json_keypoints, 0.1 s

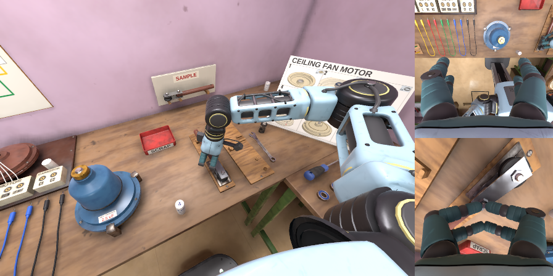R 420 -183 43, 5 6 -100, -74 67 1, 3, tips 19 -10 108, 19 10 109, -19 6 107, -19 -6 107. L 412 241 459, 0 0 -100, 0 -100 0, 112, tips 19 66 131, 19 -66 131, -19 -66 131, -19 66 131. Base. Head -25 47. Camera 125 -34 515, 62 -29 -73, -42 -91 0
{"right": {"points": [414.1, -190.5, 162.2, 428.9, -190.4, 42.5, 411.7, -174.9, 42.7], "thumb": [18.6, -9.7, 108.4], "index": [18.6, 9.7, 108.6], "middle": [-18.6, 5.8, 107.0], "ring": [-18.6, -5.8, 107.0]}, "left": {"points": [412.2, 240.9, 579.1, 412.0, 175.0, 459.2, 412.0, 306.7, 459.1], "thumb": [18.6, 66.1, 131.0], "index": [18.6, -66.1, 131.0], "middle": [-18.6, -66.1, 131.0], "ring": [-18.6, 66.1, 131.0]}, "base": [0.0, 0.0, 0.000], "head": [-0.436, 0.821]}

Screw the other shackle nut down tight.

{"right": {"points": [416.7, -196.4, 161.6, 428.3, -205.2, 42.1, 425.9, -185.4, 42.1], "thumb": [18.6, -4.3, 104.9], "index": [18.6, 0.7, 102.5], "middle": [-18.6, -0.1, 103.2], "ring": [-18.6, 0.0, 103.1]}, "left": {"points": [412.1, 240.6, 579.2, 412.0, 174.7, 459.3, 412.0, 306.4, 459.2]}, "base": [0.1, 0.0, 0.000]}
